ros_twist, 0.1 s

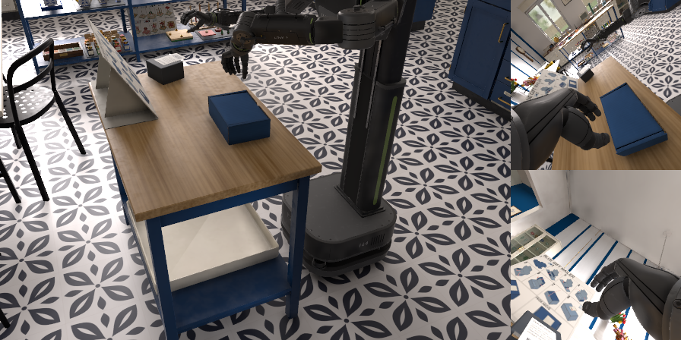R 497 -543 970, 86 30 -42, 40 13 91, 26, tips 13 20 105, 17 58 105, 4 58 105, -11 59 102, -23 61 92. L 513 108 1035, -11 -2 -99, -14 99 0, 30, tips 12 -18 105, 18 -60 105, 3 -61 105, -11 -61 102, -23 -63 91. Base. Camera 1009 1379 1651, -32 -74 -59, -92 39 0

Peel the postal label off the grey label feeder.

right_twist: {linear: {x: 0.000, y: 0.001, z: -0.081}, angular: {x: 0.00, y: 0.00, z: 0.00}}
right_gripper: {position: 0.026}
right_thumb: {thumb_x: 0.000, thumb_y: 0.000, thumb_z: 0.000}
right_index: {index_x: 0.000, index_y: 0.000, index_z: 0.000}
right_middle: {middle_x: 0.000, middle_y: 0.000, middle_z: 0.000}
right_ring: {ring_x: 0.000, ring_y: 0.000, ring_z: 0.000}
right_little: {little_x: 0.000, little_y: 0.000, little_z: 0.000}
left_twist: {linear: {x: -0.005, y: 0.000, z: -0.084}, angular: {x: 0.00, y: 0.00, z: 0.00}}
left_gripper: {position: 0.030}
left_thumb: {thumb_x: 0.000, thumb_y: 0.000, thumb_z: 0.000}
left_index: {index_x: 0.000, index_y: 0.000, index_z: 0.000}
left_middle: {middle_x: 0.000, middle_y: 0.000, middle_z: 0.000}
left_ring: {ring_x: 0.000, ring_y: 0.000, ring_z: 0.000}
left_little: {little_x: 0.000, little_y: 0.000, little_z: 0.000}
cmd_vel: {linear: {x: 0.000, y: 0.000}, angular: {z: 0.00}}
